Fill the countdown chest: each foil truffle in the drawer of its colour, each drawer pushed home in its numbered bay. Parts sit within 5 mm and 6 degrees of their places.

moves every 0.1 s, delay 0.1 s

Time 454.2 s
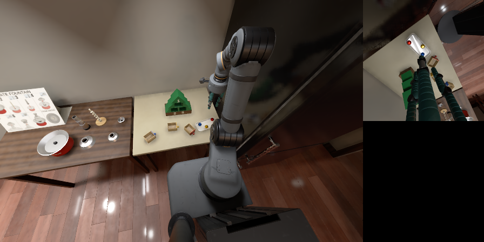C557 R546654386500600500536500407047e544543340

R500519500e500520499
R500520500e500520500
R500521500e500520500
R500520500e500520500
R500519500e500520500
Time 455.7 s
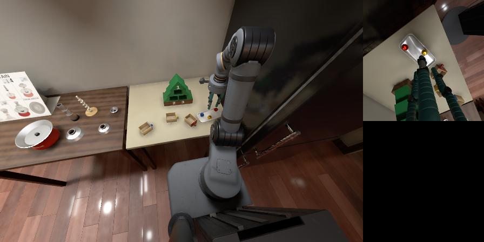C557 R546654386500600500536500407047e544543340

hold
R500501500
hold
hold
hold
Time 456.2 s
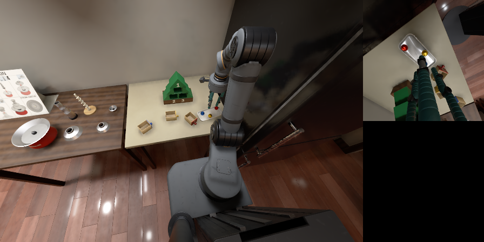C557 R546653386500600500536500407047e544543339

hold
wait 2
R501509499500500500495
R502519498
R502527498
R501531498
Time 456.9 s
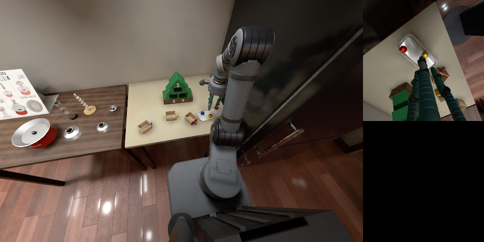C557 R546658385500600500536500407042e544544341

R501526498
R500517499
R500508499
hold
R500500500
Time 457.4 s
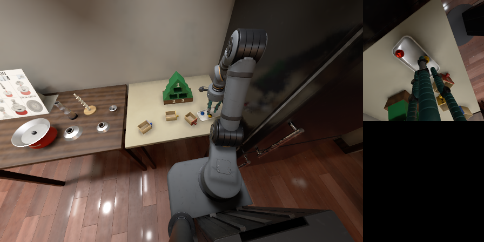C557 R547668384500600500536500407042e545548349

hold
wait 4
R500508500
R500515501500500501500
R500517501
R500516500
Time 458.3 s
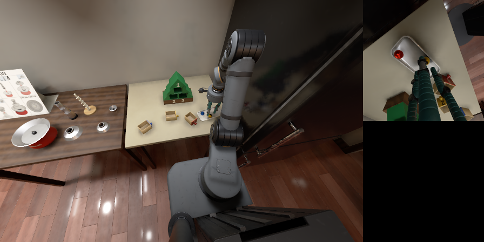C557 R547671385499600500536500407042e545549351

R500515500
R500512500
R500507500
hold
hold
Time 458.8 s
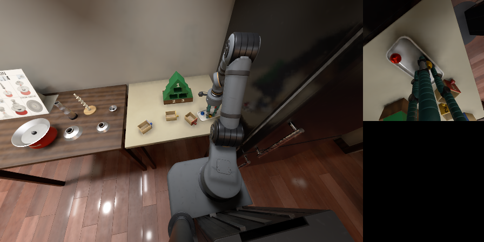C557 R547678385499600500536500407042e546553356

hold
R500500500500500500490
hold
hold
hold
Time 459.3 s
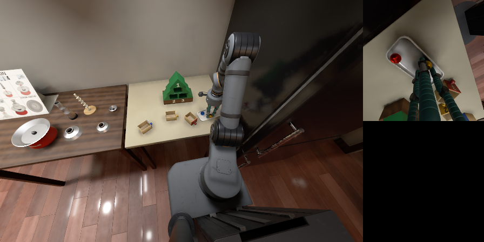C557 R547678385499600500536500407034e546553356

R500498500
R500490500
R499480500
R497469500
R491464500500499500500
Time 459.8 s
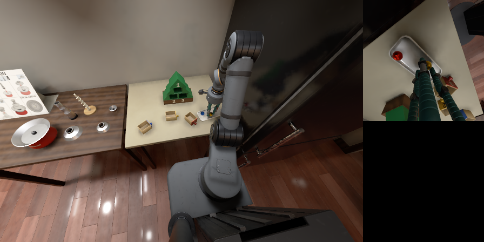C557 R546672385499600500536501407033e545550353

R477469500500498500500
R462480500499496500500
R452490500499495500500
R449496501500495500500
R448498500500495500500
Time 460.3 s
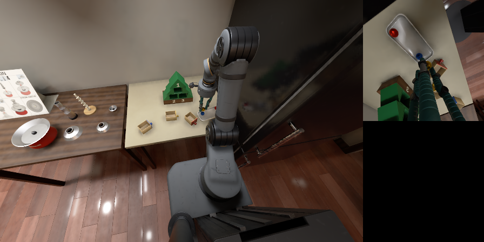C557 R529660384499600500541500409033e536544343

R448498500500495500500
R448498500500495500500
R448498500500494500500
R448498500500494501500
R449498500500495501500
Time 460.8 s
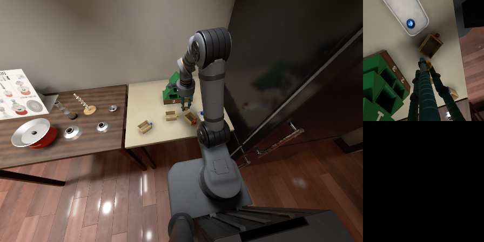C557 R501659384500600500550500414033e518545343

R452498500500495501500
R457498500500496500500
R469498500501497500500
R480499500
R490499500500499501500
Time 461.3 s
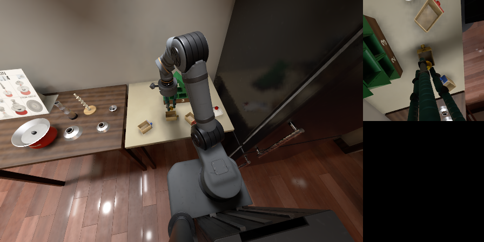C557 R479658384500600500557500418033e504548344

R497500500
hold
hold
hold
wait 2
R501510500500501500500
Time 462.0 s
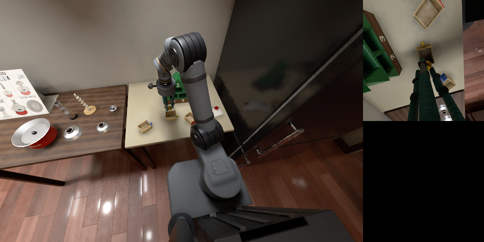C557 R477658384499600500557500418033e502549344

R501520500500502500500
R501525500500502500500
R500524499500502500500
R500521499
R500518499
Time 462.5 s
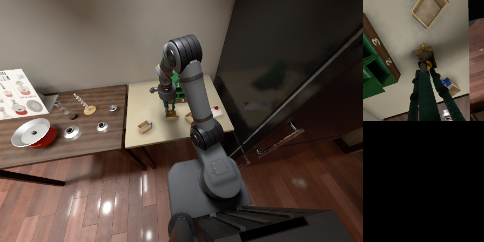C557 R477668384500600500555500416033e500552348

R500517499
R500515499
R500512499
R500509499
R500505500
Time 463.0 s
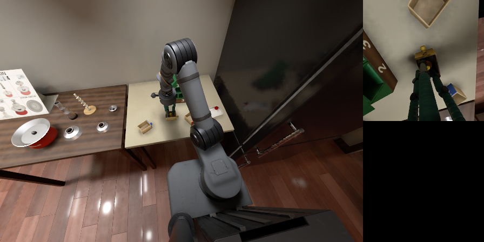C557 R477677383500600500554500416033e497557352

hold
hold
hold
R500500500500500500503
hold
R500498500
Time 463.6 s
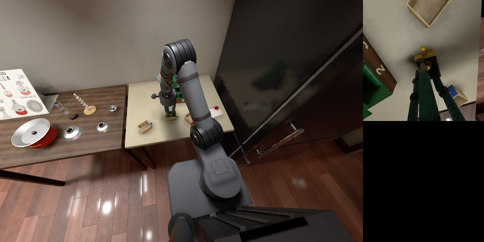C557 R477678383500600500554500416036e497557353

R500494500
R500489500
R500484500
R500481500
R500480500
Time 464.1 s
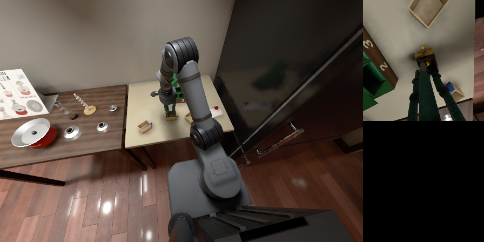C557 R477672383499600500554500416036e498555351

R500485500
hold
R500499500
hold
R500500500
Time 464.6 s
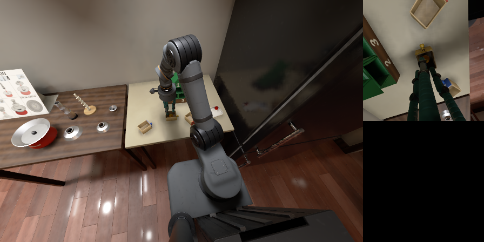C557 R477667383500600500554500416036e500552348

R501500500500496500538
R502500500500490501500
R504500500500483502500
R506499499500476502500
R507499499501470502500
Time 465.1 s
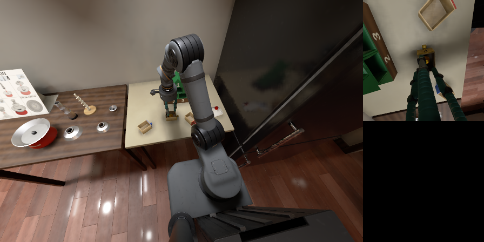C557 R479667383498600500570501428054e502552348

R507499499501468502500
R507499499501467502500
R507499499501467503500
R507500499501466503500
R508500499502466503500
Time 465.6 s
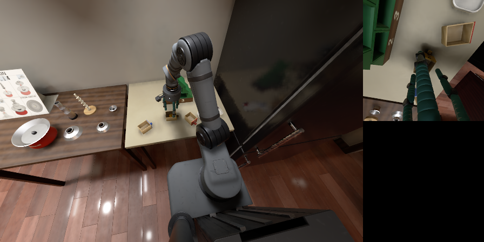C557 R482667383493600500598506482074e508550348

R507499499502467502500
R507499499502467502500
R507499499503467503500
R508499499503467503500
R508499499503467503500
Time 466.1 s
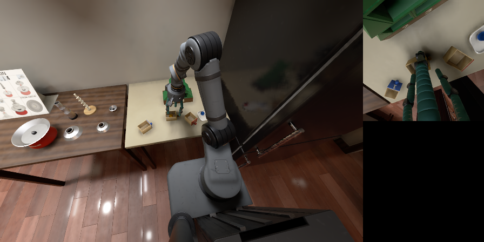C557 R486666382489599499589510544074e514550348

R507499499504467503500
R507500499504468503500
R507499499504470502500
R505499500503475502500
R503500500502483501500
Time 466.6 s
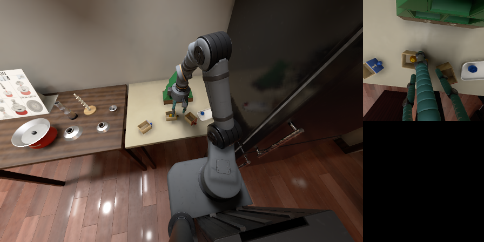C557 R490666382485599499549509587074e521550347

R502500500501491501500
hold
R501500500500499500500
R500500500
hold
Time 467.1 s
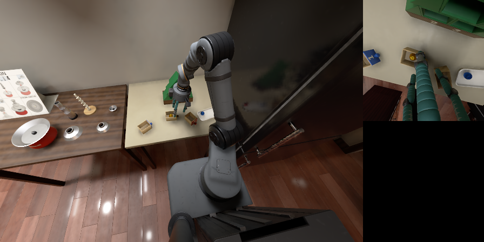C557 R491666382484599498538508592074e522550347

hold
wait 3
R501507500
R501514500
R501517500e499510509
R500517501e499510508
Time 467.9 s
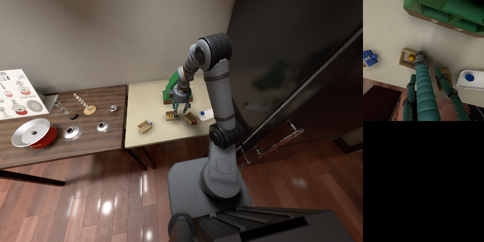C557 R491670382484599498538508592074e522551349

R500514500
R500512500
R500507500
hold
hold
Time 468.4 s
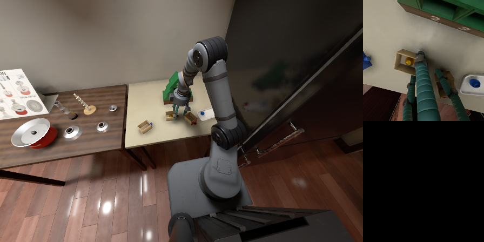C557 R491676382484599498538508592074e521555353

hold
R500500500500501500486
hold
hold
hold
R500500500500499500493
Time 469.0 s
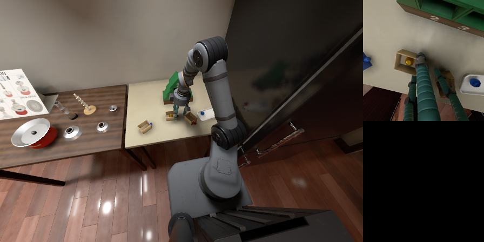C557 R491676382484599498539508592064e521555353

hold
R500499500
R500492500
R500483500500501500500
R500475500500504500500
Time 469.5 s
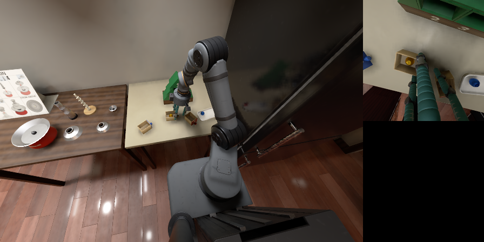C557 R491674382484599498538508592063e521554352

R499471500500508500500
R498475501499517500500
R497483501499524500500
R497490502500528500500
R498494502500529499500
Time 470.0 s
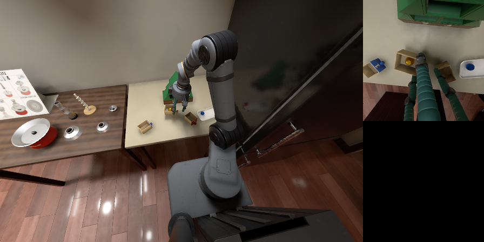C557 R490661382484599502559509580063e523547344

R497496501500529500500
R497497501500529500500
R497498502500529500500
R498499501500529500500
R498500502500530500500
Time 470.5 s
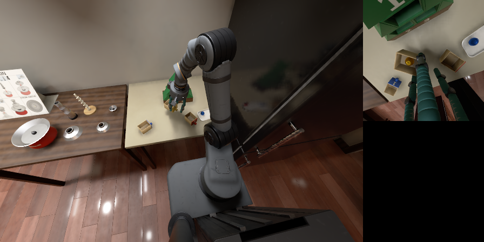C557 R489659383487599510592508537063e520545340

R498501502500530500500
R497501503500529499500
R497502504500527499500
R497503506500524500500
R498504507501519500500
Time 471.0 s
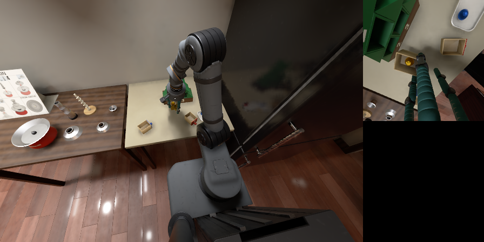C557 R488660384495599514598508483063e513544339

R499504508501512500500
R498504509500507500500
R499502506500503500500
hold
hold
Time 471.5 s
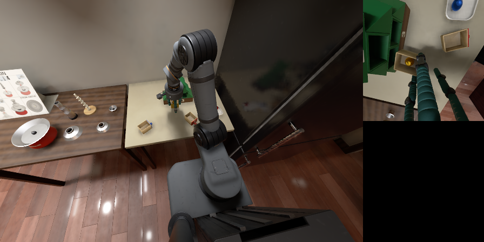C557 R487662388498599515593507463063e509546342

R500500499
hold
hold
hold
hold
R499500505
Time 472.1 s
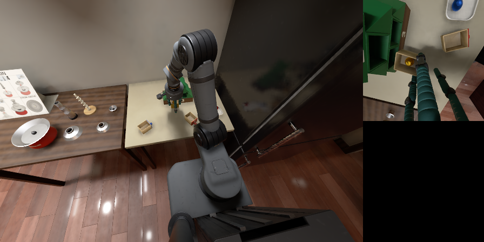C557 R487662388498599515593508463063e509546342

R499500509
R499500510
R499500511
R498499513
R498500515501500501500
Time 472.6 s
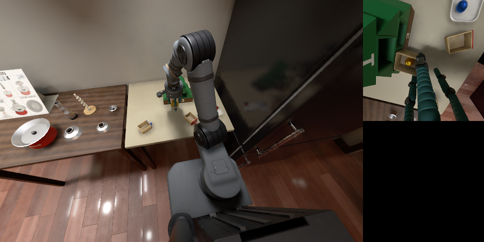C557 R486662392498599515593508463063e508548344

R498500519
R498500520
R498500520501500500500
R498500518
R499500512
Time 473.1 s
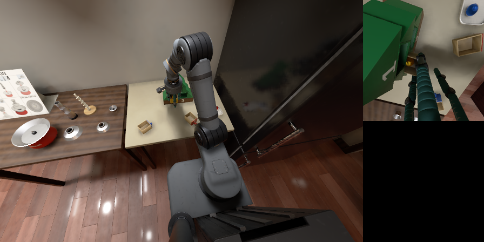C557 R485662401497599515593508463063e508551349

hold
hold
R500500502
R500500502500500500510
hold
